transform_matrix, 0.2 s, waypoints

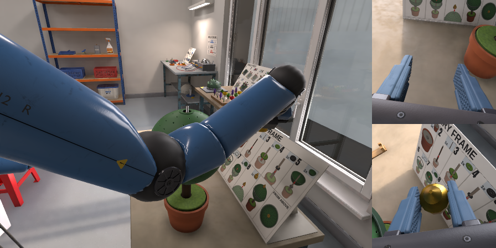R 763 -88 347, 50 52 -69, 72 -69 0, 38. L 508 243 147, 77 -47 -42, -52 -86 2, 60. Base. Camera 236 -450 595, 52 76 -39, 82 -57 1
right matrix: 0.483 0.720 0.498 0.763 0.498 -0.694 0.520 -0.088 0.720 -0.004 -0.694 0.347; gripper: 0.038
left matrix: 0.368 -0.517 0.773 0.508 -0.206 -0.856 -0.474 0.243 0.907 0.015 -0.421 0.147; gripper: 0.060
base: 0.000 0.000 0.000

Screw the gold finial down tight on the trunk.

right matrix: 0.483 0.720 0.498 0.763 0.498 -0.694 0.520 -0.088 0.720 -0.003 -0.693 0.348; gripper: 0.028
left matrix: 0.367 -0.517 0.773 0.508 -0.206 -0.856 -0.474 0.243 0.907 0.015 -0.421 0.148
base: -0.001 0.000 -0.002
